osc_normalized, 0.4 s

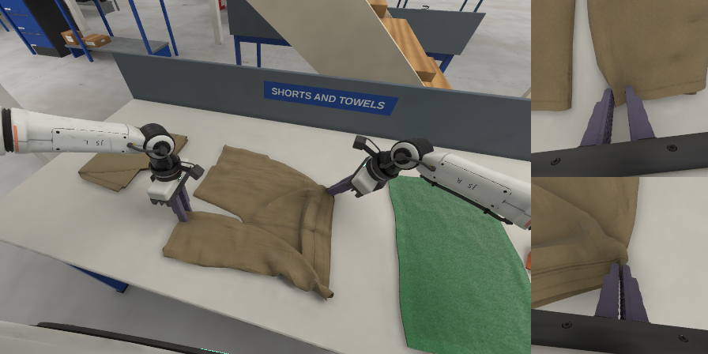R 590 -137 831, 25 40 -88, 85 -53 0, 4. L 447 299 814, -9 1 -100, -100 1 9, 19. Base. Head 9 49. Camera 147 12 1367, 65 10 -75, 15 -99 0

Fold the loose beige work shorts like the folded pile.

[0.000, 0.000, 0.000, 0.000, 0.000, 0.000, 0.96, -0.025, 0.002, -0.003, -0.002, -0.003, 0.001, 0.91, 0.000, 0.000, 0.000, 0.000, 0.000]
